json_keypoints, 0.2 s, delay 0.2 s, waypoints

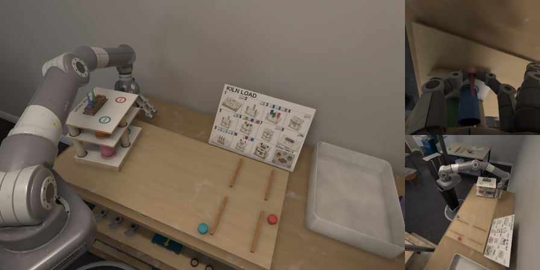R 621 424 911, -12 -15 -98, 57 -82 6, 14, tips 0 -21 175, 30 118 163, 0 16 177, -30 118 163. Base. Camera 56 -460 1711, 59 44 -67, 66 -75 8
{"arm": {"points": [635.3, 442.8, 1029.1, 611.1, 438.4, 910.4, 630.4, 410.3, 912.4], "thumb": [0.0, -21.1, 174.8], "index": [30.3, 117.7, 163.1], "middle": [0.0, 16.3, 176.7], "ring": [-30.3, 118.4, 162.5]}, "base": [0.0, 0.0, 0.000]}

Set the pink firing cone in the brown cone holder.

{"arm": {"points": [644.0, 449.3, 1129.0, 622.7, 439.2, 1010.9, 633.9, 422.7, 1012.0], "thumb": [0.0, -8.5, 170.1], "index": [30.3, 103.7, 172.3], "middle": [0.0, -1.8, 168.9], "ring": [-30.3, 105.6, 170.9]}, "base": [-0.1, 0.0, 0.000]}
